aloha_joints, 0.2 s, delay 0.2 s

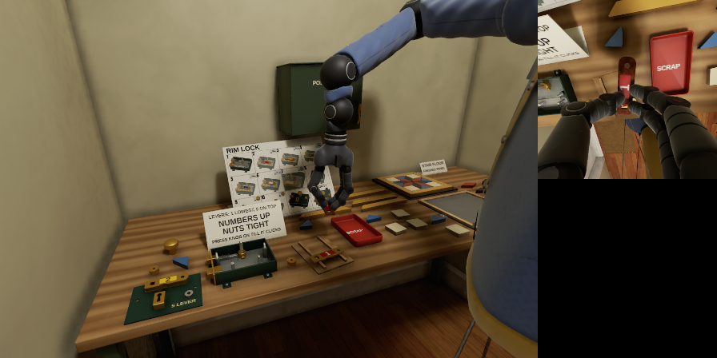R joints 105 46 -121 135 -66 -9 -53, 538 -215 144, 5 4 -100, -67 -74 -6, 6, tips 0 -16 176, 15 13 178, -15 12 178. Torso joints 729. Base. Camera 160 427 484, 66 -68 -34, -73 -68 -5
[1.840, 0.808, -2.117, 2.354, -1.147, -0.156, -0.931, 0.04, 0.000, -0.016, 0.176, 0.015, 0.013, 0.178, -0.015, 0.012, 0.178, 0.729, 0.000, 0.000, 0.000]

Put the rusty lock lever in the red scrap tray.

[1.851, 1.017, -2.194, 2.402, -1.154, -0.205, -1.275, 0.00, 0.000, 0.019, 0.154, 0.015, -0.014, 0.163, -0.015, -0.017, 0.162, 0.728, 0.000, 0.000, -0.001]
